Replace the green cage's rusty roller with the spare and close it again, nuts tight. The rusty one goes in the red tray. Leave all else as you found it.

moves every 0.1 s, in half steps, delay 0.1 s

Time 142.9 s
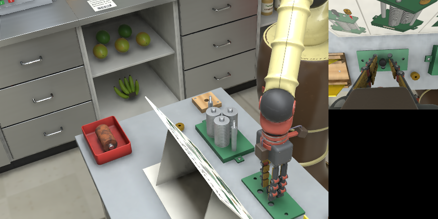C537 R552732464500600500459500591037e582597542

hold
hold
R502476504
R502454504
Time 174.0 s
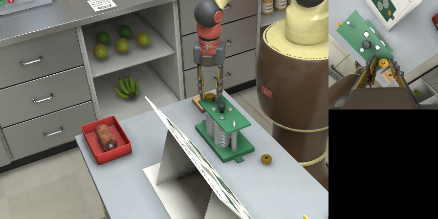C537 R518706543500600500401500512038e577565594

R501496502501392502500
R501496502501392502500
R502496504500392500500
R502498504500398500482
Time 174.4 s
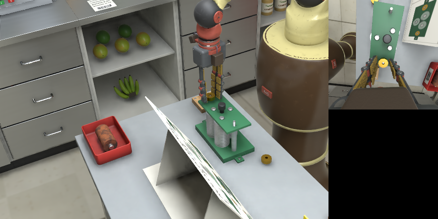C537 R518706543500600500424500435038e577565593

R501498502500434500500
R501496502500472500500
hold
R502496504
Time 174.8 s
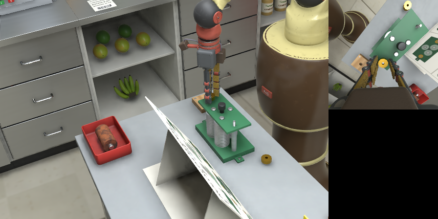C537 R518706543501600500466500406032e577565593

hold
hold
hold
hold
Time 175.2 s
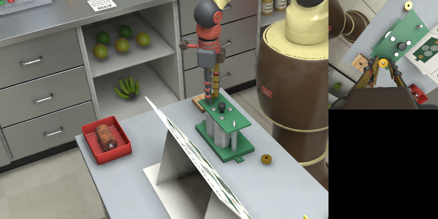C537 R518706543500600500466500406029e577565593

R501496502498542501500
R501496502498586501500
R501496502500600500500
R501496502498600501500
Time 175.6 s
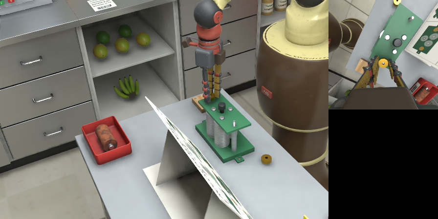C537 R518706543500600500438500421029e577565593

R502496504498602501500
R502496504498602501500
R502496504498602501500
R502496504497602499500
